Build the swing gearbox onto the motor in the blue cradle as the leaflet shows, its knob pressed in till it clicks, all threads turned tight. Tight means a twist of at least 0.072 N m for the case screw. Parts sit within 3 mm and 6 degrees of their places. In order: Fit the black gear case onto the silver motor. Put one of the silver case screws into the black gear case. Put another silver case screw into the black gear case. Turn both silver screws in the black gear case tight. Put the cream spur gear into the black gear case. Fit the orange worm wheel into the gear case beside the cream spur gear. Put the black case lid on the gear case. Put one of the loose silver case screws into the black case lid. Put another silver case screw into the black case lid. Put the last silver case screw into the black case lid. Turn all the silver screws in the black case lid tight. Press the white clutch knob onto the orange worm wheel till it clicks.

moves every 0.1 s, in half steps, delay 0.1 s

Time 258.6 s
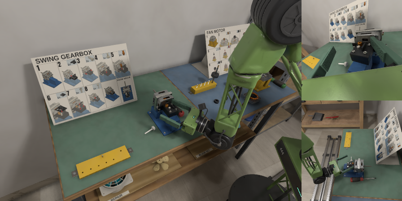C542 R528640394415500552552499585104e579525361

R478500483492532495500
R474500488491540493500
R472500489489542493500
R472500491487542494500
R471500494487540494500
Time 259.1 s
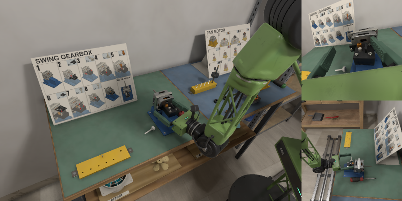C542 R525640397437507578578499563104e582521348

R470500497489540497500
R473500498491538501500
R483500494494520501500
R494498490498500504500
R502498492
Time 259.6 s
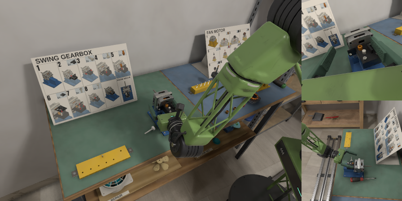C542 R523640401474515595596498527104e581523343

R507500496
R506500499
hold
hold
hold
